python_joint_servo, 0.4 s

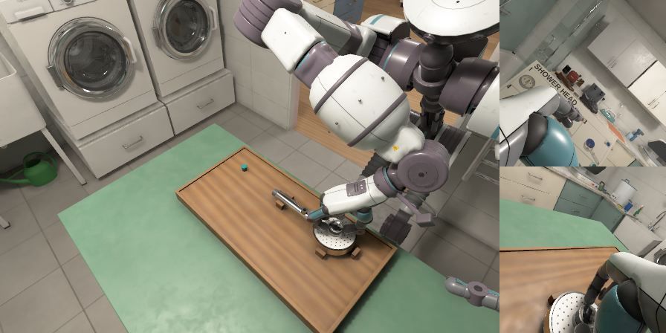R joints 156 10 -113 116 92 -99 151, 612 48 76, 3 -5 -100, 59 -81 6, 17, tips 24 32 133, 26 84 135, 9 55 79. L joints 65 32 14 122 56 -69 75, 758 311 277, 49 -85 -19, -87 -49 -7, 119, tips 21 13 152, 30 -130 154, 6 -130 154. Torso joints 288. Camera 1011 208 701, -46 -52 -71, -72 70 -5
right.servo_j([2.721, 0.179, -1.966, 2.017, 1.605, -1.734, 2.635])
right.gripper.move(0.017)
right.move_thumb(0.024, 0.032, 0.133)
right.move_index(0.026, 0.084, 0.135)
right.move_middle(0.009, 0.055, 0.079)
left.servo_j([1.128, 0.555, 0.246, 2.130, 0.976, -1.208, 1.314])
left.gripper.move(0.119)
left.move_thumb(0.021, 0.013, 0.152)
left.move_index(0.030, -0.130, 0.154)
left.move_middle(0.006, -0.130, 0.154)
torso.move(0.288)

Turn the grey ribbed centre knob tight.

right.servo_j([2.655, 0.444, -1.903, 2.249, 1.137, -1.412, 1.922])
right.move_thumb(0.024, 0.032, 0.132)
left.servo_j([1.129, 0.556, 0.246, 2.131, 0.975, -1.209, 1.315])
